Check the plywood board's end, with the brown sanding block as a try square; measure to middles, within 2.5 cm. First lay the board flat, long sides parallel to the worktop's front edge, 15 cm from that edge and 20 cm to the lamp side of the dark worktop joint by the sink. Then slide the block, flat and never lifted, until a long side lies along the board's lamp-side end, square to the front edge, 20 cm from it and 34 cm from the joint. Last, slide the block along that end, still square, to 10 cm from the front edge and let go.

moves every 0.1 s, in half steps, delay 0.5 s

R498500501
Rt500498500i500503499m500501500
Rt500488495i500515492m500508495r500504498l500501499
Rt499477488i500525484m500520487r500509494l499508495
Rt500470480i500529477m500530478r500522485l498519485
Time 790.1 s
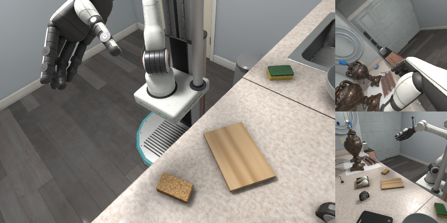C550 R446559337522538410404525488136t521485675i530648677m506649678r482650673l460647646e470571497

Rt501476481i500523477m500527478r500530477l496530474
Rt503485485i500513485m500513486r500522481
Rt498494492i500506492m500507491r500509489l498513486
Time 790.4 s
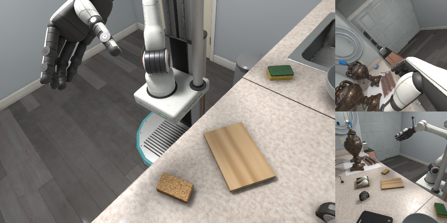C550 R446559337522538410404525488136t521484675i530649677m506649678r482650673l460647646e470571497

Rt499497496r500506493l499506493
Rt499500500i500498501m500500501r500502498l500503497
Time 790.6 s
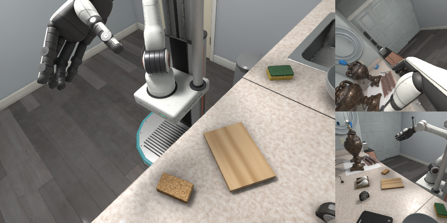C550 R446559337522538410404525488136t521473670i530662672m506658673r482654670l460647646e470571497

R509500500t501507505i500492508m500492508r500494507l502493508
R521504498501500502500t500510510i500488512m500488512r500488512l503489512
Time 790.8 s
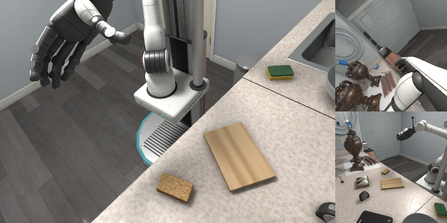C550 R446559337522538410404525488136t521453657i530679655m505678657r482671658l459663634e470571497

R546510496502498504500t500512512i500489512m500488512r500488512
R571516494505498504500t500511509i500488511m500489510
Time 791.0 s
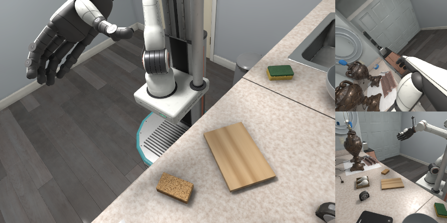C550 R446559337522538410404525488136t523448650i530684649m505682651r482681648l457674622e470571497

R590520491505498506500t500505504i500495505m500495505r500495504l500497503
R598522489505496506500i500495504m500496503r500496503l500498502
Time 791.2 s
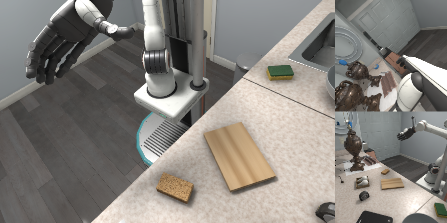C550 R446559337522538410404525488136t521448649i530684648m505685649r482684645l457676620e470571497

R600524488505494506500
R600526488506494508500t500501500i500498501
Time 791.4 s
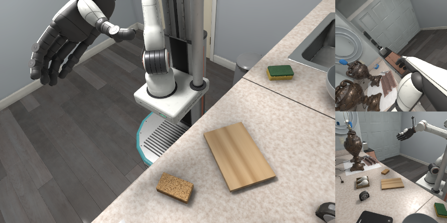C550 R448559337521538410404525488136t521453654i530678655m505678656r482677652l459670628e468571497

R598526489506494508500
R598526489506494508500t500503501
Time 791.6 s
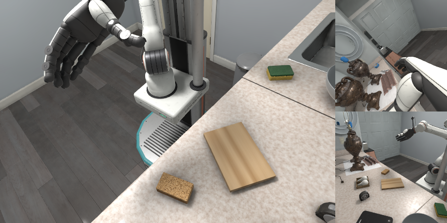C550 R455561337521540411404523488136t521460661i530671662m506671664r482671658l460666632e463571496

R601528490506494508500t499500500i500499500m500499500
R598530489506494508500t500504502i500497501m500498500
